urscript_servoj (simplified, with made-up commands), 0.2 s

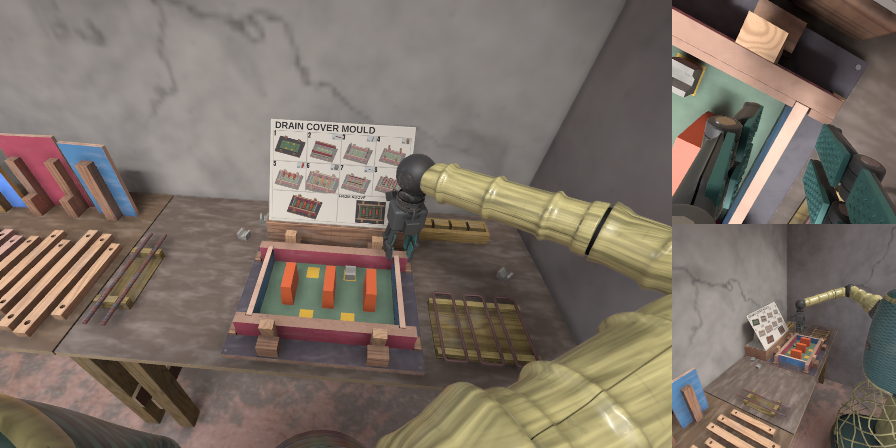R joints 119 84 52 114 -91 -80 36, 585 -531 894, 0 1 -100, -11 -99 -1, 44. Torso joints 640. Base. Camera 66 -222 1492, 72 -19 -67, -23 -97 3
servoj([2.0695, 1.4602, 0.9091, 1.9946, -1.5804, -1.3946, 0.6304])
rq_move(154)
set_torso([0.640])
set_base([0.000, 0.000, 0.0000])

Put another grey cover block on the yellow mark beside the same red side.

servoj([2.0967, 1.5272, 0.9046, 1.9437, -1.6013, -1.4354, 0.4290])
set_base([0.000, 0.000, -0.0002])
